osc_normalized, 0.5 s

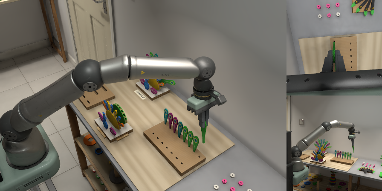R 600 -397 221, 0 -19 -98, -100 1 0, 5. Camera 12 -855 971, 43 62 -65, 82 -58 0

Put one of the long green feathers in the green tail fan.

[-0.141, 0.485, 0.117, -0.518, -0.001, 0.000, 0.89]
